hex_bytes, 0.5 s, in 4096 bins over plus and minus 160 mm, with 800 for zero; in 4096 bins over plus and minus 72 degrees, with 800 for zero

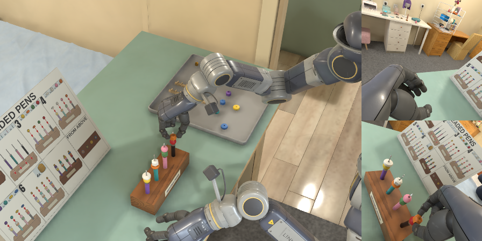R -23 977 944, -2 100 0, -99 -1 -13, 8, tips 15 30 124, 16 62 126, 7 44 67, -9 41 60, -21 40 55. L -59 952 628, -68 57 46, 56 0 83, 25, tips 15 -27 124, 21 -66 125, 4 -67 125, -12 -67 122, -27 -69 109. Base. Camera 1111, 0 70 72, 100 0 0

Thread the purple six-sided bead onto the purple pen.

800800800800800800DB47FA7EB8027F68388008028008317FB80382E7F57F481E800800800800800800BD4800800800800800800800800800800800800800800800800800800
